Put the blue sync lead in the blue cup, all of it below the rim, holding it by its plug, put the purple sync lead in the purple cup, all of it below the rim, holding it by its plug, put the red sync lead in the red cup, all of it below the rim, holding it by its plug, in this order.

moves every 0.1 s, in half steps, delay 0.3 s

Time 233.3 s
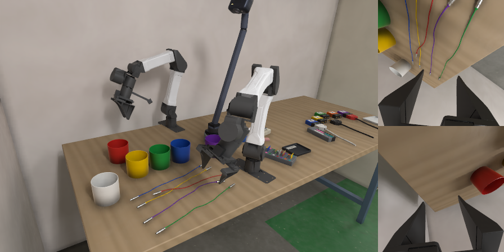C523 R419620546468589467542482411075 L520621423447585492564533431075

hold
L494502501
L486504501500500498495
L471510500497500496500
L455516501496500493493
L431518502494500489500
L405518503491500488491
L384518504489500486500
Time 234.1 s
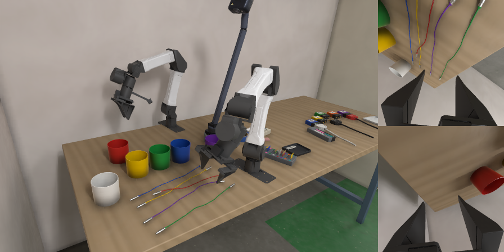C523 R419620546468589467542482411075 L517622423448585492564532430070

L376518505487498484491
L372520504486498482500
L372522504488500482493
L379526507490500482500
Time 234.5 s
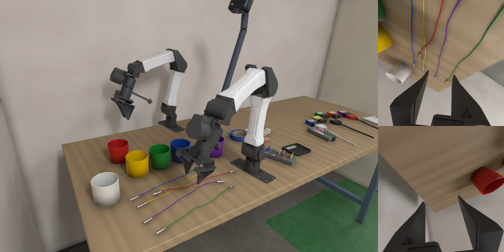C523 R419620546468589467542482411075 L501626424456589488566524429054

L386530513492500481497
L401532516492500483500
L423534514495500487500
L449532511
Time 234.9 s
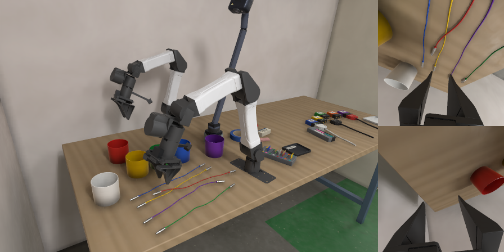C523 R419620546468589467542482411075 L477629425466592480569510428038

L467526509499500494500
L480518504
hold
L496508501
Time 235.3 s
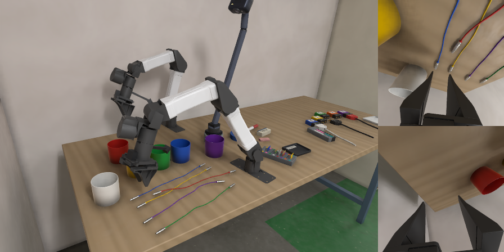C523 R419620546468589467542482411075 L461634427473593476569502427035

hold
hold
L494512499
L491524496499500496500
L486534493497502496500
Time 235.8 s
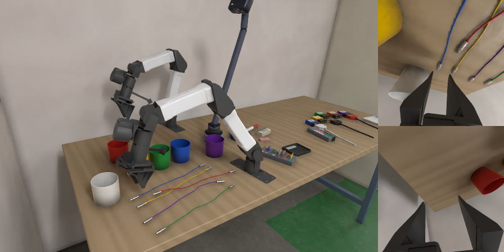C523 R419620546468589467542482411075 L459636427474594476569501427035

L481540490
L480538490496504499500
L480536490
L486530491498504498500
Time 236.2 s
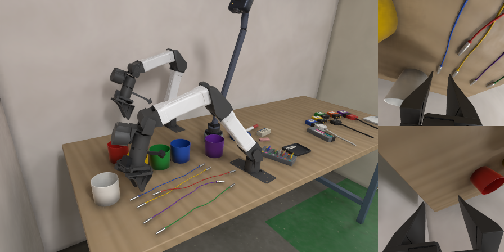C523 R419620546468589467542482411075 L458640426475594476569499427035

L489526494498504498500
L491524498
L493522495
L497522496
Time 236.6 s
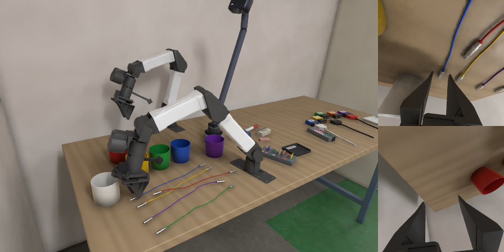C523 R419620546468589467542482411075 L455646425476594475567498426035

L502528500
L504530501
L506528501501502494465
hold
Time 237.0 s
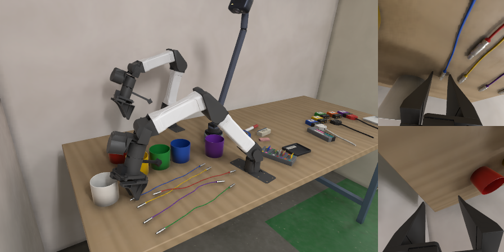C523 R419620546468589467542482411075 L453647424474593475567499426035

L510528500499500494500
hold
hold
hold
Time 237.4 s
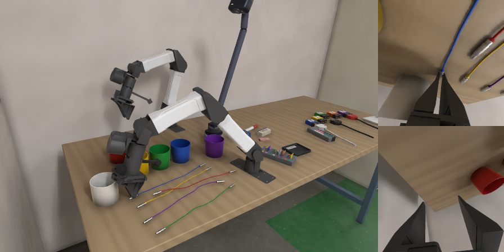C523 R419620546468589467542482411075 L453647424473593475566500425008

L510518500
L513504503497500495500
L520478506496502499500
L527448513493504506500
L534414524488506513500
L533388532484510520500
L537382539483512524500
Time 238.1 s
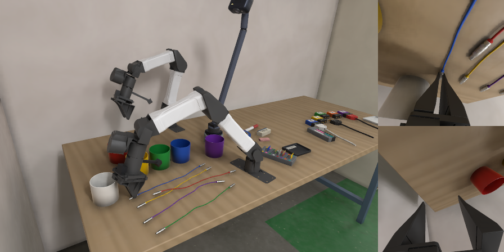C523 R419620546468589467542482411075 L454646425473593474566499425008

L546390544484514524500
L560402553484516522500
L567414558486516519500
L568418560486516519500
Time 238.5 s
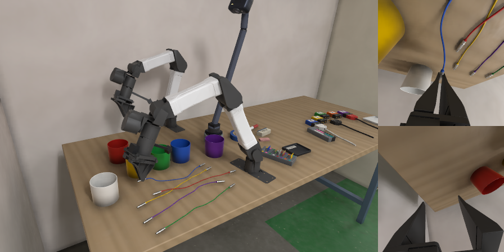C523 R419620546468589467542482411075 L461629431462587469562500422008

L565418556486516521500
L568416560484518522500
L573416565486520521500
L575418564488520521500
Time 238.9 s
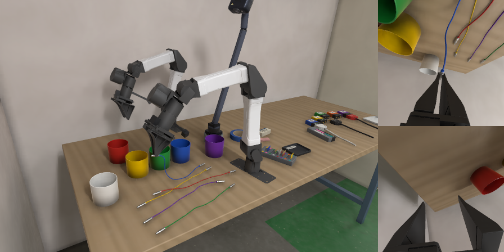C523 R419620546468589467542482411075 L472611441447578467554501416008

L576422560488520521500
L573422558488520521500
L569420557488522521500
L564416554490524522500
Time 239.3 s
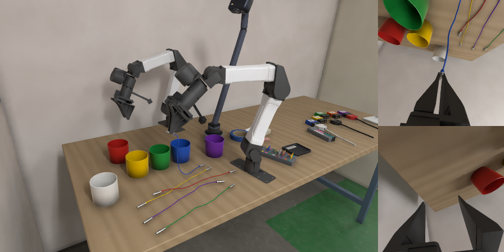C523 R419620546468589467542482411075 L485594454430565469542501409008

L558406553491528524500
L549394551493530526500
L543388548493532526500
L530386545497532523500
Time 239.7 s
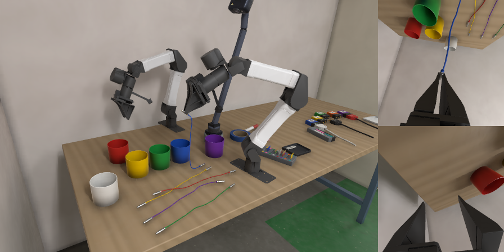C523 R419620546468589467542482411075 L498578465417551477527501404008

L517386543498532521500
L501392543499528516500
L485402544499526513500
L463426549499522506500
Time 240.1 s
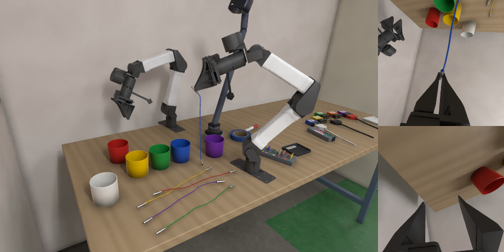C523 R419620546468589467542482411075 L505558475407536495506501400008

L449450551498520502500
L447472552498518500500
L449484547498516500500
L454492544500514500500
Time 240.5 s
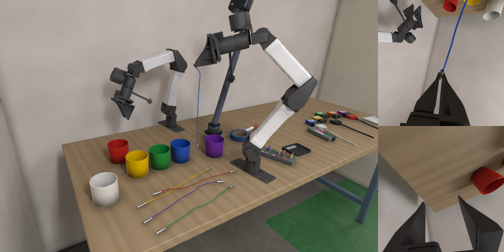C523 R419620546468589467542482411075 L503540483404528510490501400008

L463490538500512502500
L470488533501510504500
L475488526501508506500
L480490521501506506500
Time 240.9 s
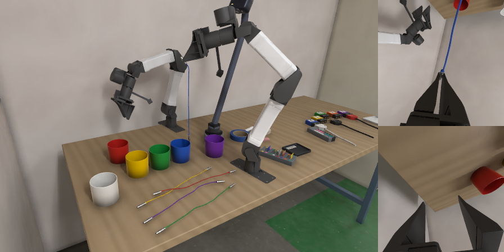C523 R419620546468589467542482411075 L492537493407530520479500402008

L485492517501506504500
L491492514
L494492509
hold
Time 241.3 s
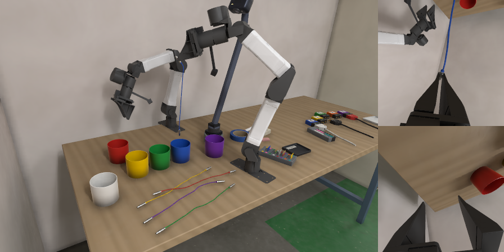C523 R419620546468589467542482411075 L488536497407529523476500403008

hold
hold
hold
hold
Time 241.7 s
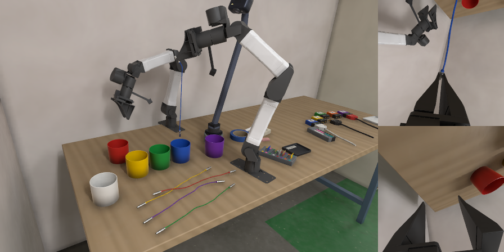C523 R419620546468589467542482411075 L487536498408529525474501403008

hold
hold
hold
hold
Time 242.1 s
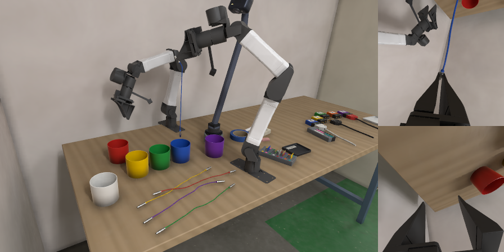C523 R419620546468589467542482411075 L487536498408529525474501403008

hold
hold
hold
hold
